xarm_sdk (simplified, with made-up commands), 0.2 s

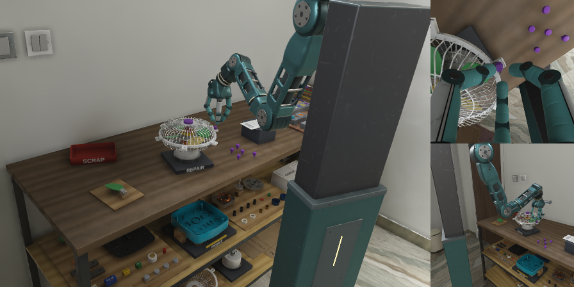R 498 62 990, 0 0 -100, -79 -61 0, 22, tips 0 -19 153, 17 10 153, -17 10 153. Base. Camera -706 627 1530, 81 -38 -44, -39 -92 7
arm.set_servo_cartesian([497.6, 62.3, 990.4, -180.0, -0.3, -52.2])
arm.set_gripper_position(127)
arm.move_thumb(0.0, -19.2, 152.7)
arm.move_index(16.9, 9.7, 152.5)
arm.move_middle(-16.6, 9.6, 152.7)
base.move(0.0, 0.0, 0.0)

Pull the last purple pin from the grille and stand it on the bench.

arm.set_servo_cartesian([498.1, 63.9, 989.9, -179.8, -0.2, -52.1])
arm.set_gripper_position(125)
arm.move_index(17.0, 9.7, 152.5)
arm.move_middle(-17.0, 9.2, 152.6)
